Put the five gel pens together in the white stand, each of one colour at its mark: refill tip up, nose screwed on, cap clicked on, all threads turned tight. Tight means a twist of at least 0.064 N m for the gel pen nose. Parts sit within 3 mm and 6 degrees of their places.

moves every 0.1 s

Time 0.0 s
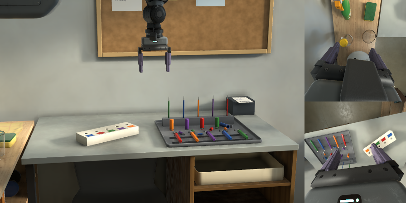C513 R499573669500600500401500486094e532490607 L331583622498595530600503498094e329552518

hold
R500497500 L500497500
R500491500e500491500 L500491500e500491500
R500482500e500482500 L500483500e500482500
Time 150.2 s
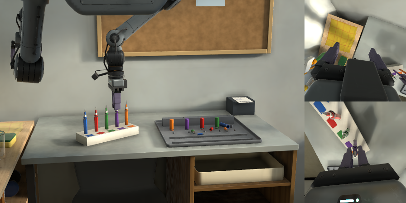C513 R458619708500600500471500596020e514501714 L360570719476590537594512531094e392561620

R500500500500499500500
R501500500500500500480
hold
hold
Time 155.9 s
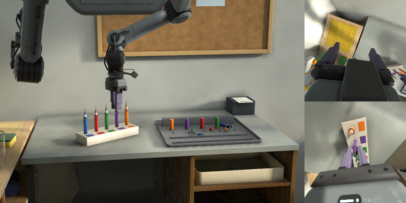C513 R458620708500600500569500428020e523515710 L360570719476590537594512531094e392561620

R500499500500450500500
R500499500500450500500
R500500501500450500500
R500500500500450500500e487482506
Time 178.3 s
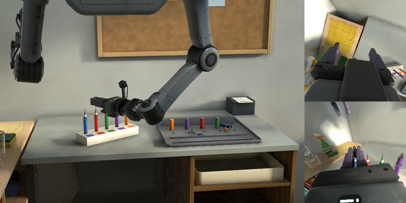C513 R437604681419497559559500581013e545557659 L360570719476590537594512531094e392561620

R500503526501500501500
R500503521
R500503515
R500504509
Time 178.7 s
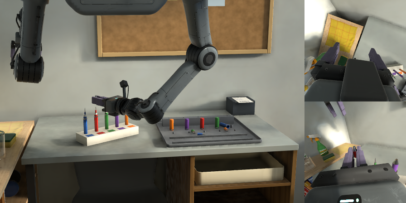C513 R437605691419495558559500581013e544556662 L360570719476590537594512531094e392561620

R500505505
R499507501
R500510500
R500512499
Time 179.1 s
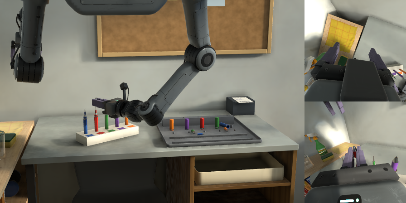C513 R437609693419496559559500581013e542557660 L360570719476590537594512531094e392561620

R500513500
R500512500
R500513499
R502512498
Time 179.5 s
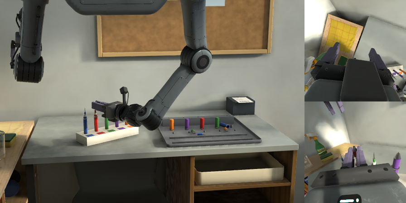C513 R436611693419492558559500581013e538558657 L359570719476590537594512531094e392561620

R503513498
hold
hold
hold
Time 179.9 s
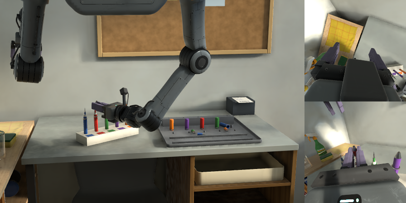C513 R436612694419492559559500581013e537558657 L359570719476590537594512531094e392561620

R502505498
R502499498
R502492499e510494513
R500486501
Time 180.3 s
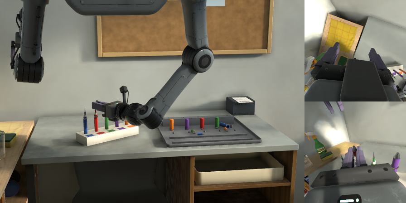C513 R437610693419496559559500581013e540557660 L360570719476590537594512531094e392561620

R498486502
R499491501
R500496500
R500498500
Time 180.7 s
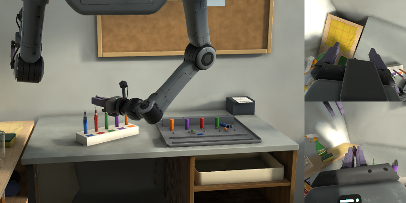C513 R436606694419496559559500581013e542556663 L360570719476590537594512531094e392561620

hold
hold
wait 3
R500494500
R499487499500501500500
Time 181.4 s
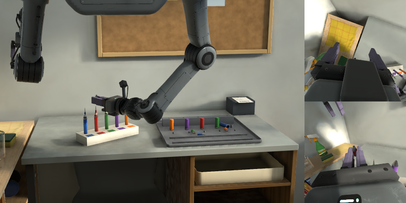C513 R436605694419496559559500581013e543555663 L360570719476590537594512531094e392561620

R498486492500503500500
R497490483500506500500
R495496476500510500500
R494501475500512500500e484515458
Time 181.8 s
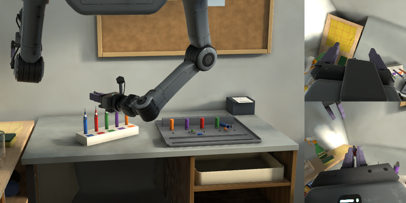C513 R435601687425496566566500576013e542557658 L360570719476590537594512531094e392561620

R495505477500512500500e484513453
R498507482499511500500e484509457
R499506489500508500500e486505468
R499505494500505500500e490503479
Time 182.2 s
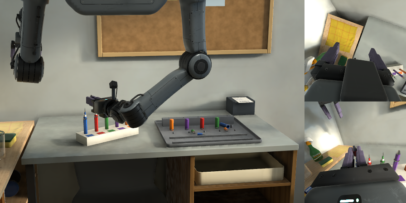C513 R433603679436496576577500564013e535562640 L360570719476590537594512531094e392561620

R500504497
hold
hold
hold
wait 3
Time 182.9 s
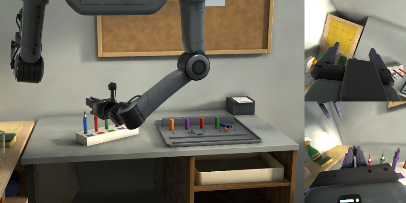C513 R433604679437496578578500563013e534562638 L360570719476590537594512531094e392561620

hold
hold
R502500510
R505500520
R507501526
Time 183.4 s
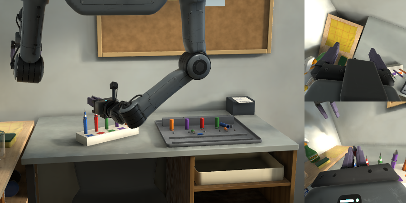C513 R434604683437496578578500563013e535562640 L360570719476590537594512531094e392561620

R507503525
R506504520
R504504514
R502504509
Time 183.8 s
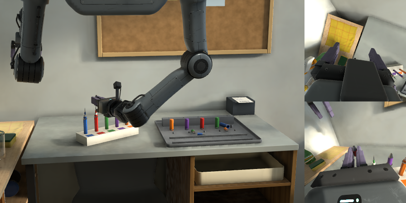C513 R437606692437496578578500563013e537561644 L360570719476590537594512531094e392561620

R501505505
R501507502
R500510499
R500513499
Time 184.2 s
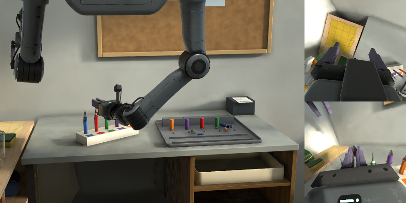C513 R437609693437496578578500563013e535561644 L360570719476590537594512531094e392561620

R500514500
R500511500
R500509500
R500505500
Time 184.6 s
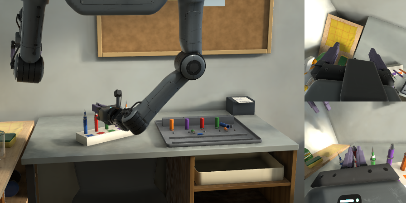C513 R437614693437496578578500563013e531562641 L360570719476590537594512531094e392561620

R500503500
hold
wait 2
R500500501500500500510
hold
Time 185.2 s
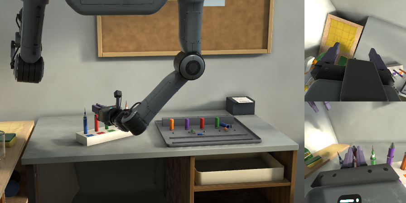C513 R437614693437496578578500563013e530562641 L360570719476590537594512531094e392561620

R500500500
hold
hold
hold
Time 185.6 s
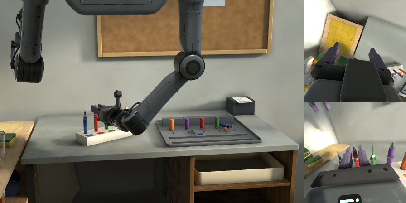C513 R437614693437496578578500563023e530562641 L360570719476590537594512531094e392561620

hold
hold
hold
hold
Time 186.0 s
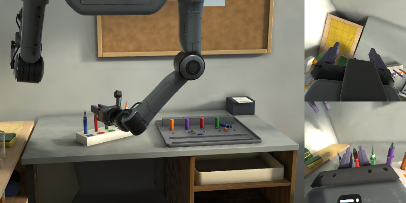C513 R437614693437496578578500563023e530562641 L360570719476590537594512531094e392561620

hold
R504496495
R509492489
R512490486
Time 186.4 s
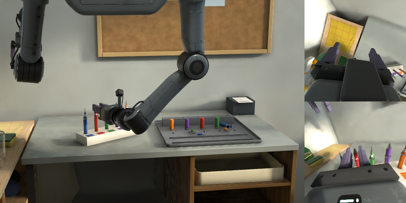C513 R440612690437496578578500563023e534562641 L360570719476590537594512531094e392561620

R510488487
R505490491497496497500
R500493495492490493500
R498495499488484488500
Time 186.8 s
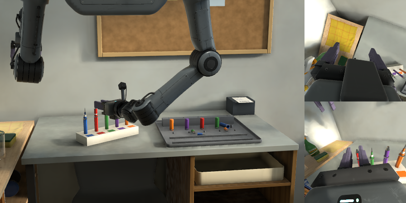C513 R441608687430508571571500570023e545559646 L360570719476590537594512531094e392561620

R496496498486480484500e544474552
R495497497486477482500
R494498497487476481500
R495499498489476480500
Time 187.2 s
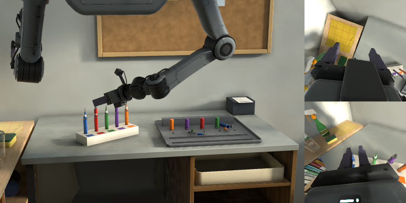C513 R439607685418540540544500590023e561547668 L360570719476590537594512531094e392561620

R495500499491475478500
R496501500493475477500
R497501501495474477500
R498502501497473476500
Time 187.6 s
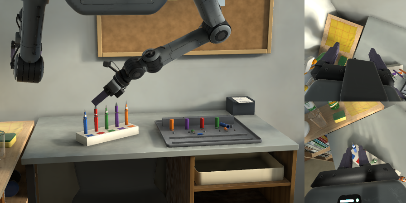C513 R438607685428569506508499600023e561533689 L360570719476590537594512531094e392561620

R499502503499473475500
R499502505502472476500
R500503506504471476500
R501503506507470476500
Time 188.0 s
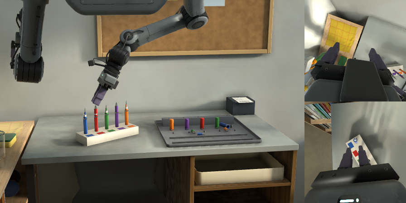C513 R438609687458590486466499594023e540521706 L360570719476590537594512531094e392561620

R500502507509468478500
R499502508511466480500
R499503509513466482500
R499505508513467486500
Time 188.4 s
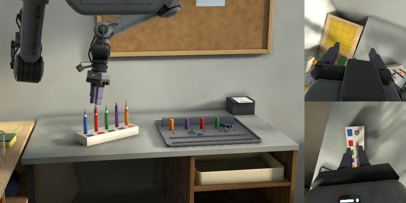C513 R438610690491599491424499565023e512509711 L360570719476590537594513531094e392561620

R499508506511470491500
R500514504508477495500
R500519502505484497500
R499518499502492498500
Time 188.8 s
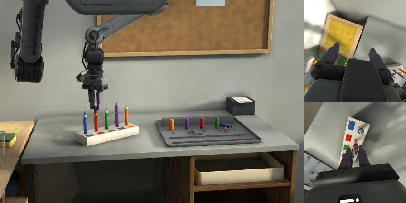C513 R438617692500600500408500538023e499507708 L360570719476590537594512531094e392561620

R499512499
R500506500
R500502500500500501500
hold
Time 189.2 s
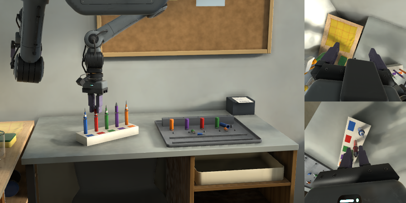C513 R438619691500600500407500537023e498509707 L360570719476590537594512531094e392561620

R500500500500500500500
hold
hold
R500500501
R500500502500500500477
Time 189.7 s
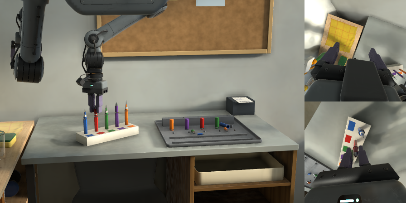C513 R438619692500600500407500538023e498509707 L360570719476590537594512531094e392561620

hold
R500500501
hold
hold
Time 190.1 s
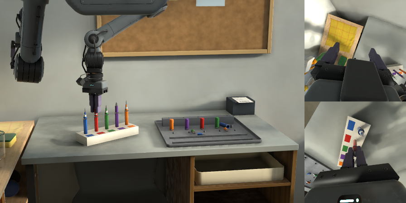C513 R438619692500600500407500537013e498509707 L360570719476590537594512531094e392561620

hold
hold
hold
R500500500500522500504
R500500500500543500500
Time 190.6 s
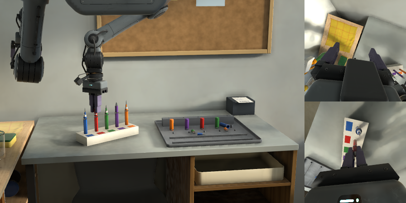C513 R438619692500600500418500558013e499510707 L360570719476590537594512531094e392561620

R500500500500550500500
R500500500500551500500
R500500500500551500500
R500500500500551500500
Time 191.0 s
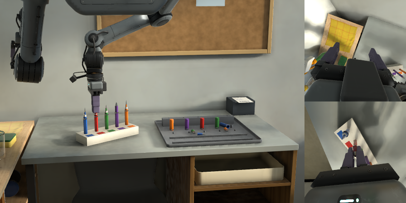C513 R438619692500600500472500596013e503518705 L360570719476590537594512531094e392561620

R500500500500551500500
R500500500500551500500
R500500500500551500500
R500501501500552500500
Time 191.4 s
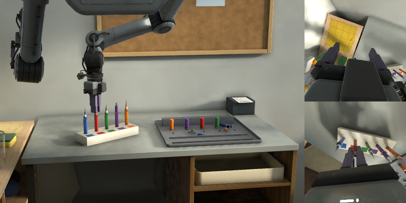C513 R438619692500600500556500583013e506525701 L360570719476590537594512531094e392561620

R500501501500551500500e503510494
R500501500500551500500e501505497
R500500500500551500500e499501499
R500500500500552500500e500501499
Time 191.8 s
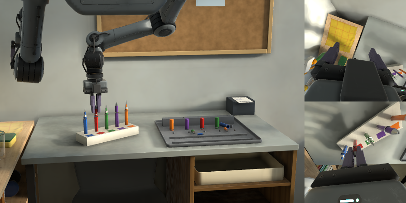C513 R438619692500600500598500520013e508527699 L360570719476590537594512531094e392561620

R500500500500552500500e499501499
R500500500500551500500e499500500
R500500500500551500500e500502499
R500500500500551500500e499500500
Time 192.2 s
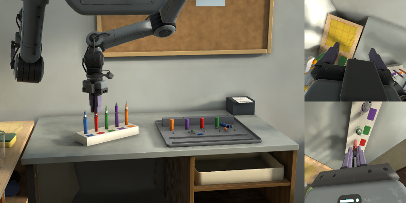C513 R438619692500600500583500445013e508528699 L360570719476590537594512531094e392561620

R500500501500551500500e499498501
R500500501500551500500e499500500
R500500500500552500500e500500500
R500500500500552500500e500501499
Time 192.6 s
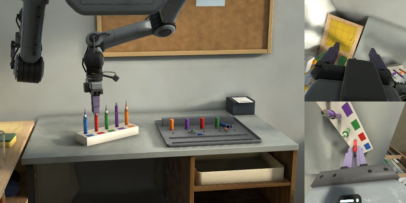C513 R438619692500600500520500402013e507528699 L360570719476590537594512531094e392561620

R500500501500551500500e500501499
R500500500500551500500e500500500
R500500500500552500500e501502499
R500500500500551500500e500500500
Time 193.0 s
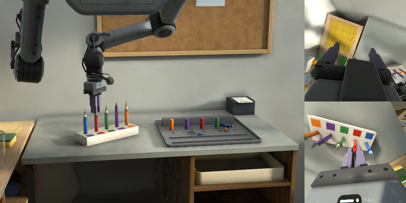C513 R438619692500600500445500416013e507528699 L360570719476590537594512531094e392561620

R500500501500551500500
R500500501500549500500e503509494
R500500500500540500500
R500500500500527500510
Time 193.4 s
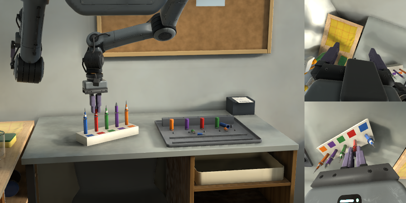C513 R438619692500600500406500467013e508531697 L360570719476590537594512531094e392561620

R500500500500514500507
hold
hold
hold
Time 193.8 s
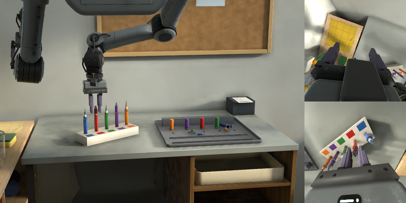C513 R438619692500600500403500474020e509532696 L360570719476590537594512531094e392561620

hold
hold
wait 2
R500500500500478500500
R500500500500456500500
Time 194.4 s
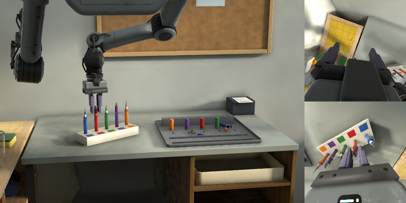C513 R438619692500600500412500452020e508531697 L360570719476590537594512531094e392561620

R500500500500449500500e496484511
R500500500500448500500
R500500500500448500500
R500500500500448500500
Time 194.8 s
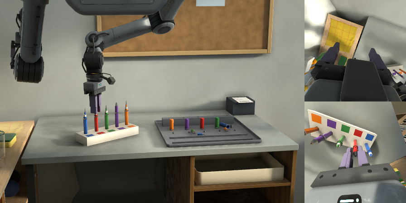C513 R438619692500600500462500407020e506525701 L360570719476590537594512531094e392561620

R500500500500448500500e493483509
R500500500500448500500
R500500500500448500500
R500500500500448500500
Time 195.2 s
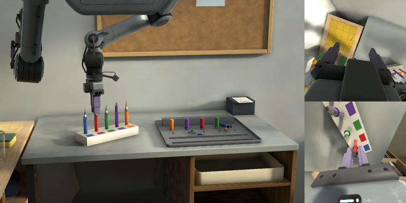C513 R438619692500600500548500413020e503518704 L360570719476590537594512531094e392561620

R500499500500448500500e490480507
R500499500500448500500
R500500500500448500500
R500500499500448500500
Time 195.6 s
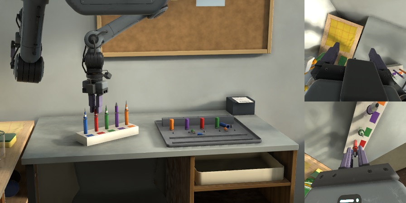C513 R438619692500600500596500473020e498510707 L360570719476590537594512531094e392561620

R500500500500448500500e493489502
R500500500500448500500e499497501
R500500500500448500500e501501500
R500500500500448500500e500500500
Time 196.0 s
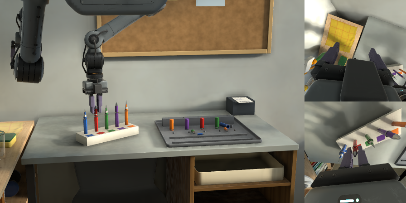C513 R438619692500600500587500550020e497507707 L360570719476590537594512531094e392561620

R500500501500448500500e499499500
R500500500500448500500e500500500
R500500500500448500500e501501500
R500500500500448500500e500499500
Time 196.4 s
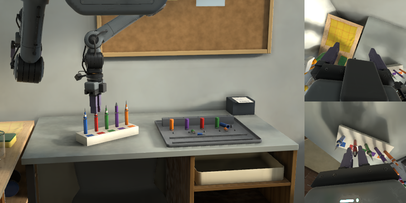C513 R438619692500600500526500597020e496507707 L360570719476590537594512531094e392561620

R500500500500448500500e499498500
R500500500500450500500e501501500
R500500500500460500500
R500500500500472500500e500500500
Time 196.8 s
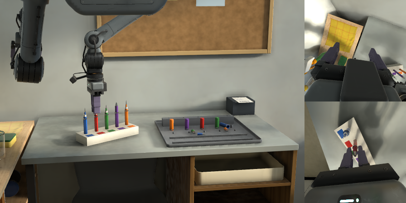C513 R438619692500600500465500594020e496506707 L360570719476590537594512531094e392561620

R499499500500485500500
hold
hold
R501501500500500500480
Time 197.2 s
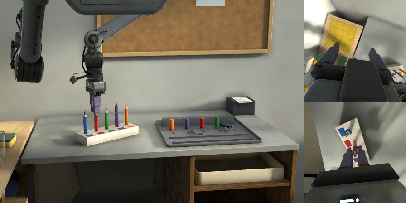C513 R438619692500600500453500588020e496507707 L360570719476590537594512531094e392561620

hold
R500500500
hold
hold
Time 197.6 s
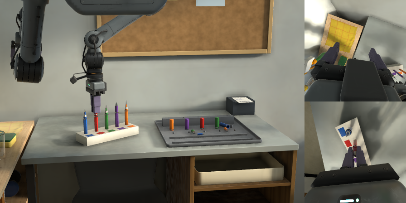C513 R438619692500600500453500588013e496507707 L360570719476590537594512531094e392561620

hold
hold
hold
R500500500500522500504
R500500500500544500500
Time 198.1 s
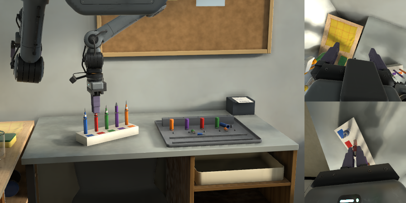C513 R438619692500600500474500597012e497508707 L360570719476590537594512531094e392561620

R500500500500551501500
R500500500500551500500
R499500500500551500500
R499500501500552500500
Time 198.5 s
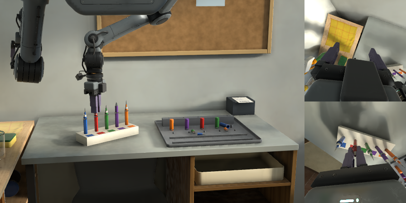C513 R438619692500600500541500591013e502516705 L360570719476590537594512531094e392561620

R500501501500552500500
R500501501501551500500
R500501500501551500500
R500500500500552500500
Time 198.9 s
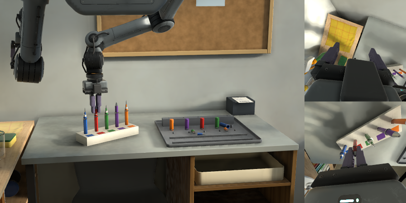C513 R438619692500600500596500527013e506524702 L360570719476590537594512531094e392561620

R500500501500552500500
R500501501500551500500e503509494
R500501500500551500500e501505497
R500501500500552500500e500501499
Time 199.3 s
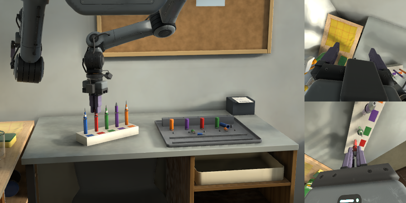C513 R438619692500600500587500450013e508528699 L360570719476590537594512531094e392561620

R500500500500552500500e500501499
R500500501500551500500e500501499
R500500501500551500500e499500500
R500500500500552500500e500502499
